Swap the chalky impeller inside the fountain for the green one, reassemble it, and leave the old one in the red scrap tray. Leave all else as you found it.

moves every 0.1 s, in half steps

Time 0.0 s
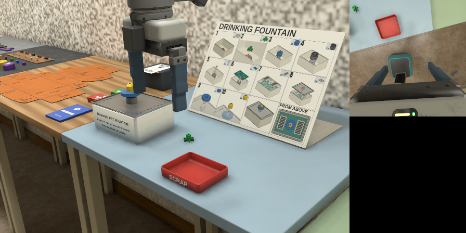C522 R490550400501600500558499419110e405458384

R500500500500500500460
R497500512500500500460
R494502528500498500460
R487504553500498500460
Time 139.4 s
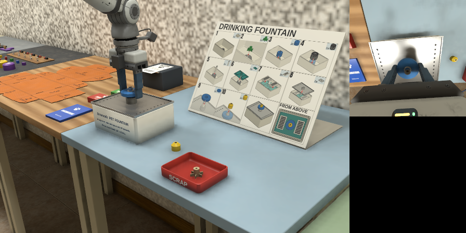C522 R464584514500600500573500431057e420487442

hold
R500502500
R500502500500500500515
hold
hold
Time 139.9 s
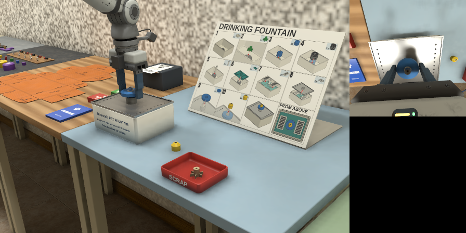C522 R464584514500600500573500431067e420487442

hold
hold
hold
R500490500
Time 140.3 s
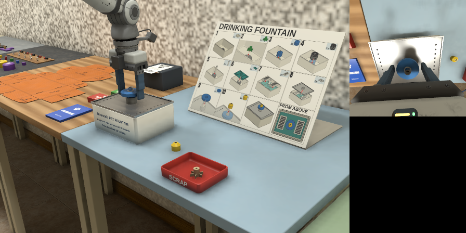C522 R464584514500600500573500431072e420487442

R500474500
R501460498
R502452496
R510458487500500500468
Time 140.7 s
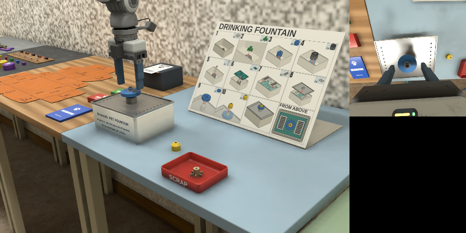C522 R464577513500600500573500431072e419484440

R525476470
R538500451
R551516437
R557528429
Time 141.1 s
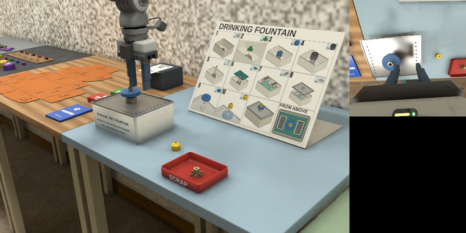C522 R472575504500600500573500431044e422481434

R558536425
R556538426
R555540428
R554546430
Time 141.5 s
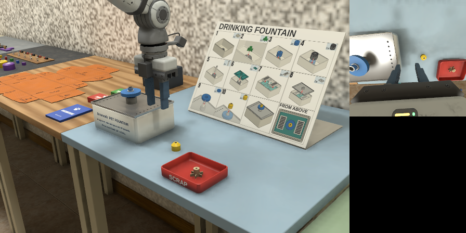C522 R486585486500600500573500431040e428481428

R552552434500502500500
R543556445
R531556461
R516548479
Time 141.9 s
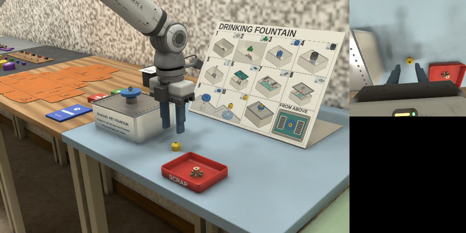C522 R494597475499600500572500431040e436485426

R507534490
R502518496
hold
hold
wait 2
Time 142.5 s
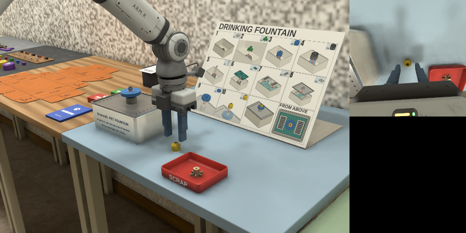C522 R495601474500600500572500431040e438487427

R500510500
R500520500
R500528500
R500530500
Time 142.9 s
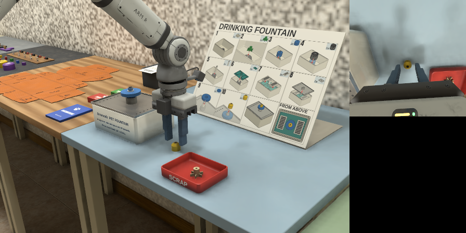C522 R495604474500600500572500431040e439489428

R500526500
R500516500
R498508499
hold
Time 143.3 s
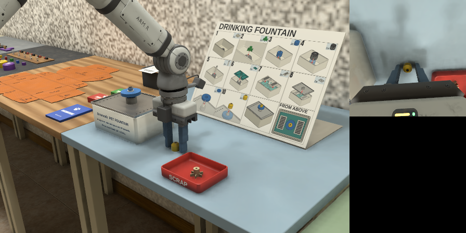C522 R495609474500600500572500431040e441490429

hold
R500498500500500500460
hold
hold
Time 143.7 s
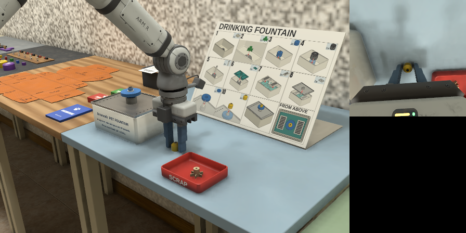C522 R495609475500600500572500431034e440490429

hold
hold
hold
R500498500
R500484500
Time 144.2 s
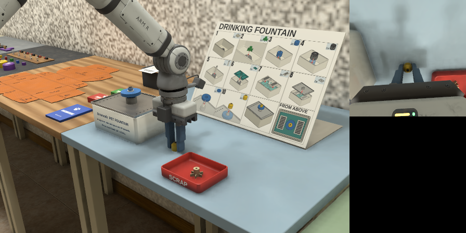C522 R495608475500600500572500431023e440490429

R497464503
R488442512
R479428526
R467426542
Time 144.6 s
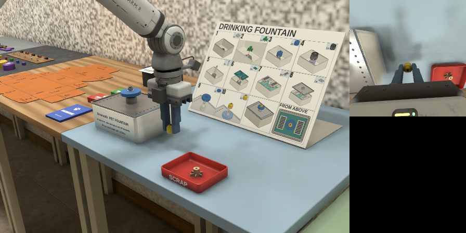C522 R491595478500600500572500431023e436485427

R457432555
R449440564
R447448568
R443454571
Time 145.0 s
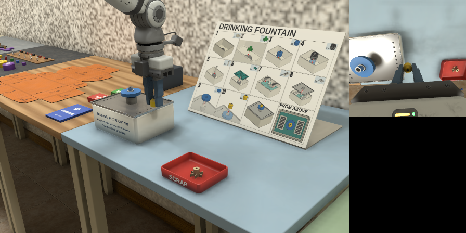C522 R480582493500600500572500431023e427482430

R443460573
R443462573500498500500
R444466569
R451476559
